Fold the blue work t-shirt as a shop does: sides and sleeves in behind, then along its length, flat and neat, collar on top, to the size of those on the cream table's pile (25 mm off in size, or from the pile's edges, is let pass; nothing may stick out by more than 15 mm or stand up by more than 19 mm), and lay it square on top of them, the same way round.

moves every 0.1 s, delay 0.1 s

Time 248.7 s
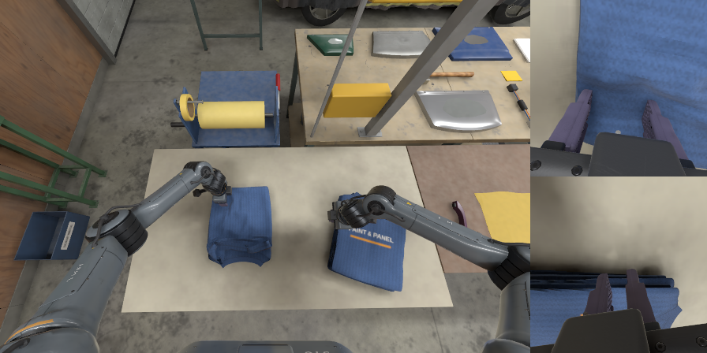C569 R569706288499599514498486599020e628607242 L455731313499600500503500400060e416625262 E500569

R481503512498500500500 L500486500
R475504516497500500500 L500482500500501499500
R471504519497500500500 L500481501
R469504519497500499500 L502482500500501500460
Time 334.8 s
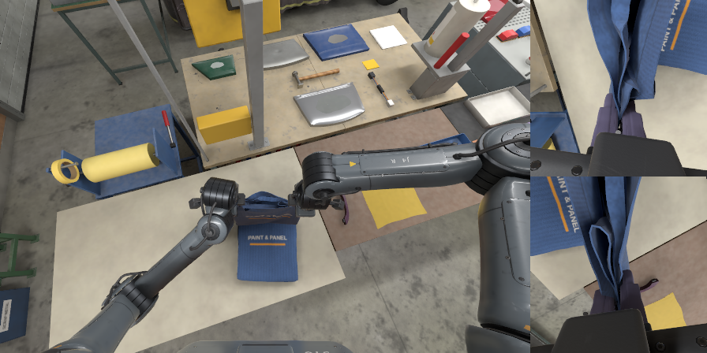C569 R530671292500599514500486599010e597572284 L476671292500599513500513401008e419646225 E500569

hold
hold
hold
hold
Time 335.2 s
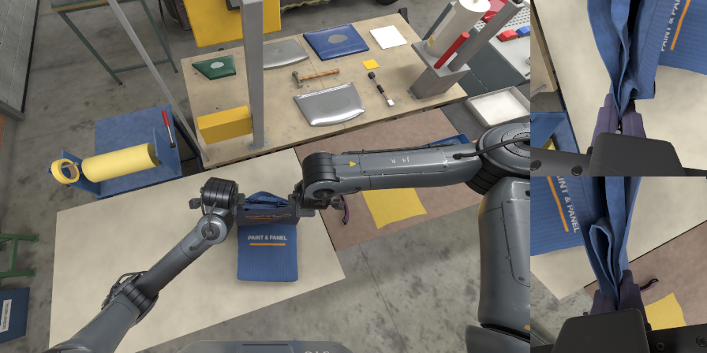C569 R530671292500599514500486599010e597572284 L476671292500599513500513401008e419646225 E500569

hold
hold
hold
hold
hold
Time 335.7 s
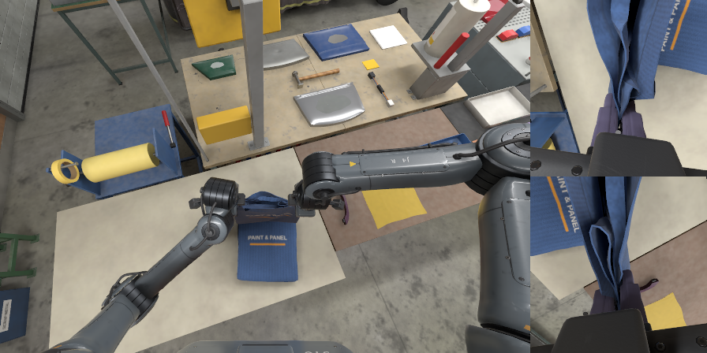C569 R530671292500599514500486599010e597572284 L476671292500599513500513401008e419646225 E500569

hold
hold
hold
hold
